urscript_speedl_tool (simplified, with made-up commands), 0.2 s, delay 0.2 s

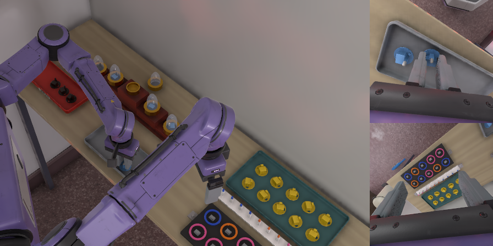R 80 908 533, 0 100 0, -34 0 94, 94. L -136 1287 808, 0 100 0, -92 0 40, 21. Base. Camera 1323, 4 80 60, 100 -5 0

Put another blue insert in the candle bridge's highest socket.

right: speedl(in_tool([0.000, 0.000, 0.000, 0.00, 0.00, 0.00]), a=5)
right: rq_move(0)
left: speedl(in_tool([0.000, 0.000, 0.002, 0.00, 0.00, 0.00]), a=5)
left: rq_move(219)
set_base([0.000, 0.000, 0.00])
